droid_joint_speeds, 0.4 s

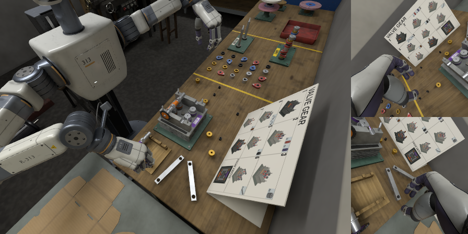R joints 90 61 -80 119 75 -68 30, 521 -194 134, 3 -4 -100, 86 51 0, 27, tips 14 26 124, 24 68 125, 6 67 125, -10 40 66, -21 39 59. L joints 118 65 -80 116 90 -90 45, 475 265 303, 0 0 -100, -99 13 0, 33, tips 15 -23 125, 24 -71 126, 6 -70 125, -10 -40 66, -22 -39 60. Torso joints 624. Camera 765 -271 657, -40 44 -80, 80 60 -6

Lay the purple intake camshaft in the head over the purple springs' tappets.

[0.12, -0.37, -0.18, 0.60, -0.57, -0.83, 1.46, 0.72, 0.000, 0.000, 0.000, 0.000, 0.000, 0.000, 0.000, 0.000, 0.000, 0.000, 0.000, 0.000, 0.000, 0.000, 0.000, -0.45, 0.24, -0.06, -0.28, 0.12, 0.57, -1.09, 0.66, 0.000, 0.000, 0.000, 0.000, 0.000, 0.000, 0.000, 0.000, 0.000, 0.000, 0.000, 0.000, 0.000, 0.000, 0.000, 0.002]
